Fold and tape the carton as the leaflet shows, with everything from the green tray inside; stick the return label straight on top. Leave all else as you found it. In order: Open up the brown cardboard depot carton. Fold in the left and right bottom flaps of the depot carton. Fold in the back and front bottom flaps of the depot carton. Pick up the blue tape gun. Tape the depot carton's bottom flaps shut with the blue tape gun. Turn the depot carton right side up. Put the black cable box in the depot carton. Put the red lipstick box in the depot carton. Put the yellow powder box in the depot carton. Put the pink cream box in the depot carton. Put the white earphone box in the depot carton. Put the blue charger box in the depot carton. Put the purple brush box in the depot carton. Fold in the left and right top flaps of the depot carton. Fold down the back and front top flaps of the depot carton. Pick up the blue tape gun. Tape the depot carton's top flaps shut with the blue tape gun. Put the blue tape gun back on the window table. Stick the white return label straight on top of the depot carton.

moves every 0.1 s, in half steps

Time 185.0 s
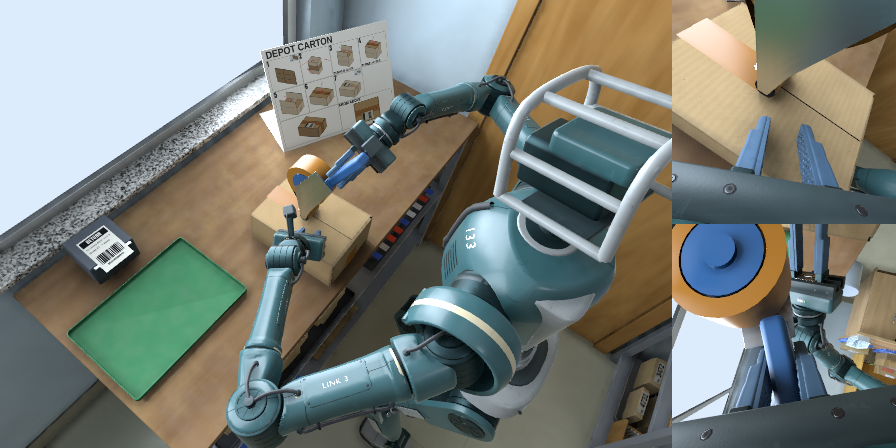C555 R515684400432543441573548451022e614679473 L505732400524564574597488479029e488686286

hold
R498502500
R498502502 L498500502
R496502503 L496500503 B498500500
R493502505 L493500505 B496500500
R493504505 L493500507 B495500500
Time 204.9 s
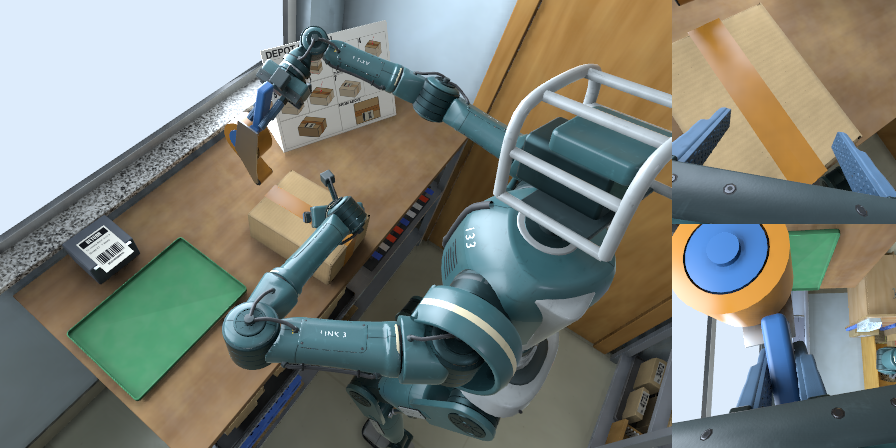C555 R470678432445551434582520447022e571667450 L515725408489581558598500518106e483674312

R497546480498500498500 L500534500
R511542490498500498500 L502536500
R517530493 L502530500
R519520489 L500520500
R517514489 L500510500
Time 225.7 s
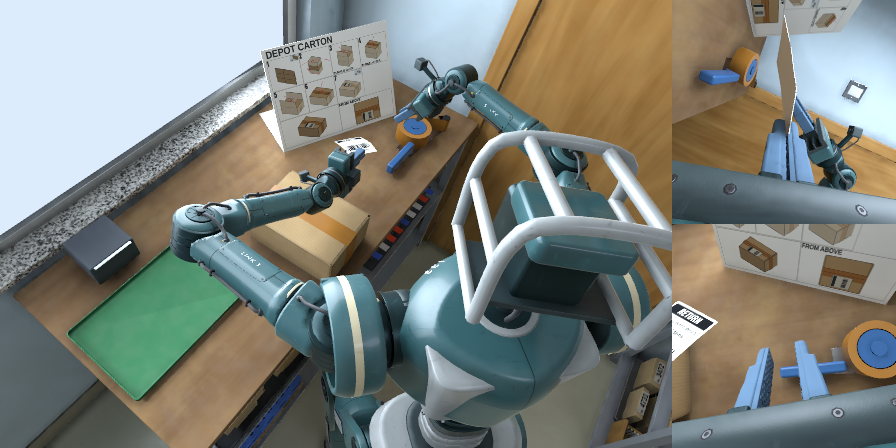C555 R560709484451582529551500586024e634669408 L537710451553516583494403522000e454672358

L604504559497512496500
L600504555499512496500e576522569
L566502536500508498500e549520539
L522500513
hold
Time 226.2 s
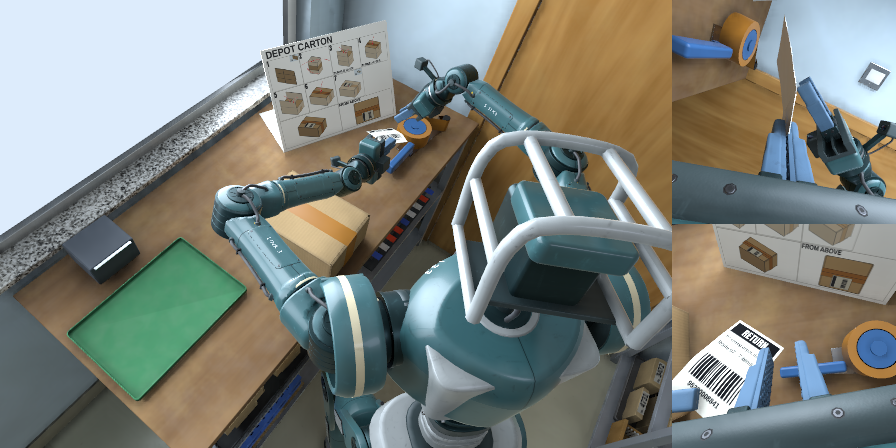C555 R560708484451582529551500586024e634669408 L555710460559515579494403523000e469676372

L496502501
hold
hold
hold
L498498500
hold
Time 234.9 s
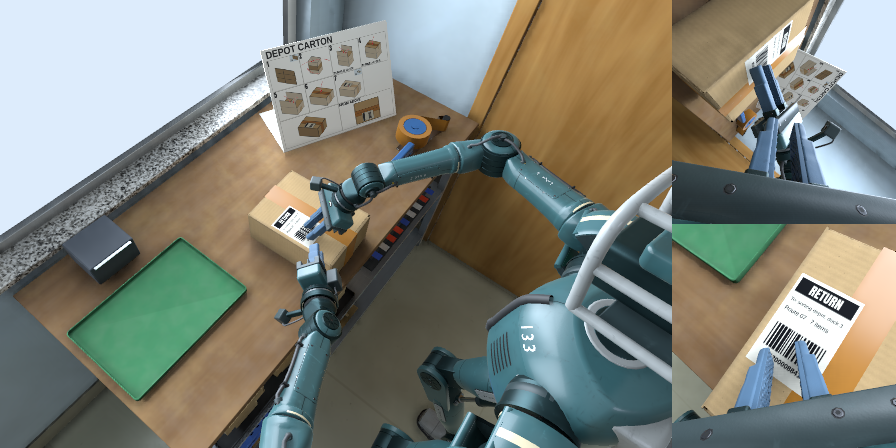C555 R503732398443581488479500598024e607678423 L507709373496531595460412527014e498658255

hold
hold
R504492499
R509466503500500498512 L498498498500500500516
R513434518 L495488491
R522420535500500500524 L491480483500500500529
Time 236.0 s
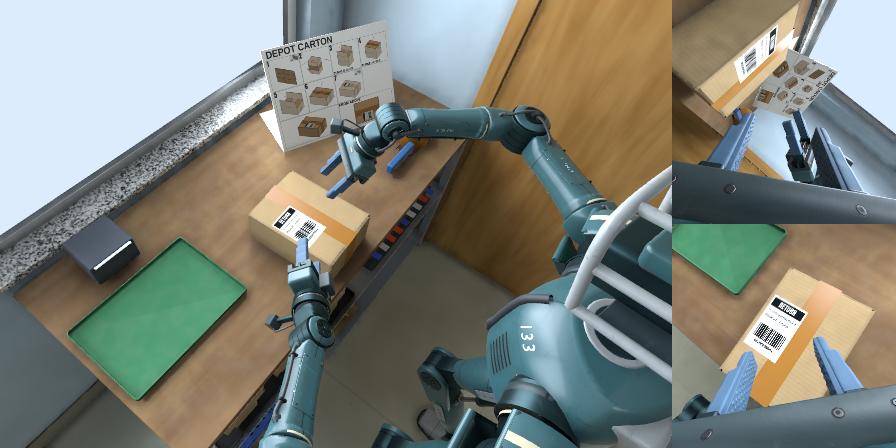C555 R512700413444582488479500598059e617665429 L503701367496531595460412526060e500653248

Le501498494
R498500500
hold
L500500500
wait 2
R498502502
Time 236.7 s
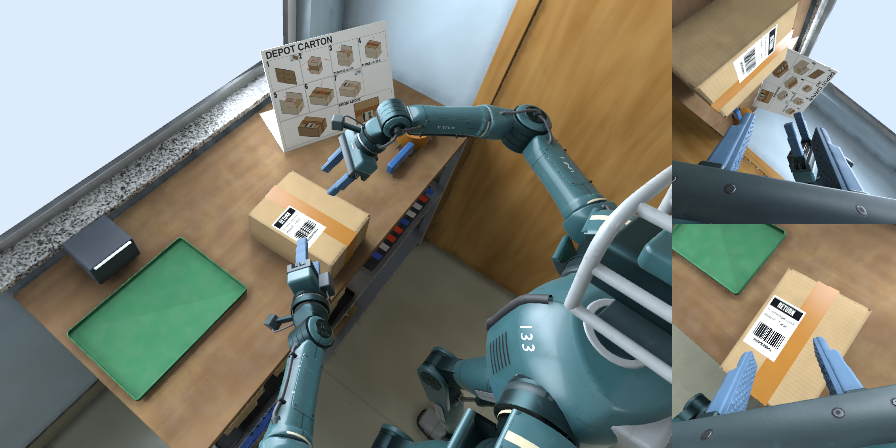C555 R512700413444582488479500598059e618664429 L503701367496531595460412527060e500653248

hold
hold
hold
hold
hold
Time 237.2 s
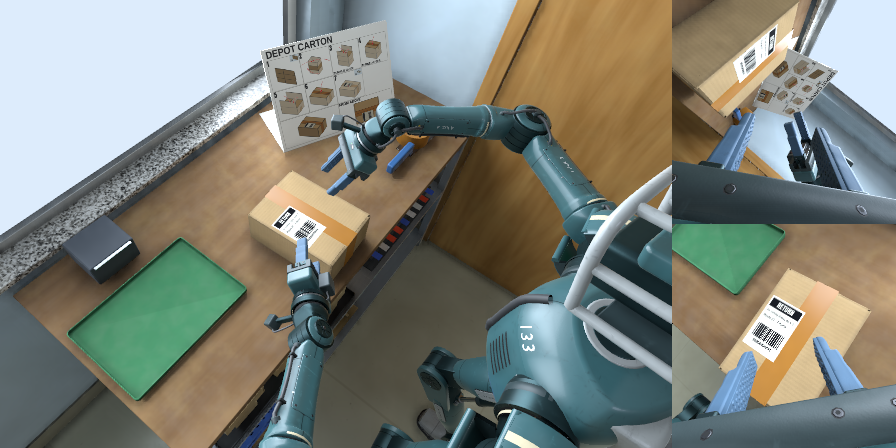C555 R512700413444582488479500598059e618664429 L503701367496531595460412527060e500653248

hold
hold
hold
hold
hold
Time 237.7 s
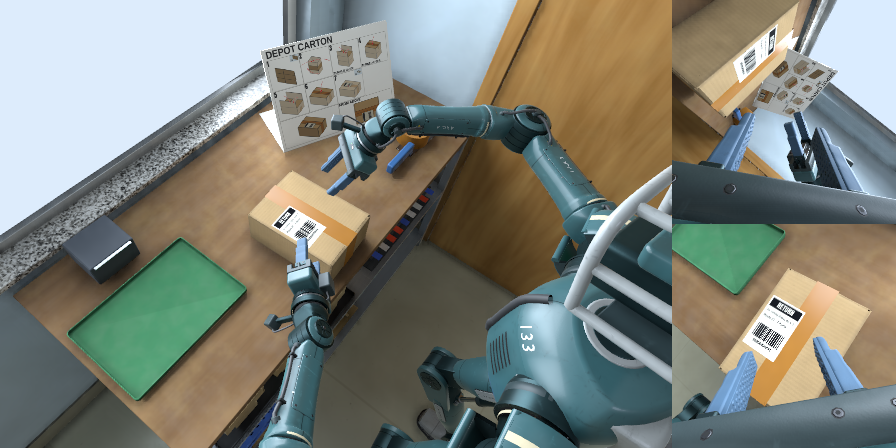C555 R512700413444582488479500598059e618664429 L503701367496531595460412527060e500653248

done
